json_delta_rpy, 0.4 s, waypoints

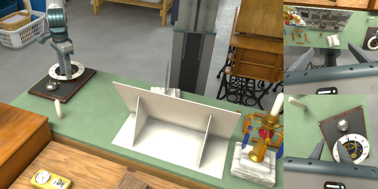R 421 -571 110, 1 -1 -100, -65 -76 0, 47. L 513 -99 534, 0 0 -100, 0 -100 0, 128. Base. Camera 1381 -70 788, -78 -12 -61, -17 99 1

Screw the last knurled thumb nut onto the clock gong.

{"right": {"position": {"x": -37.6, "y": 157.2, "z": 29.1}, "rotation": {"roll": 0.4, "pitch": 0.3, "yaw": 7.3}, "grip": 0.31}, "left": {"position": {"x": -0.2, "y": -0.1, "z": 0.1}, "rotation": {"roll": 0.0, "pitch": -0.1, "yaw": 0.0}}, "base": {"forward": -0.1, "left": 0.0, "turn_left": 0.0}}
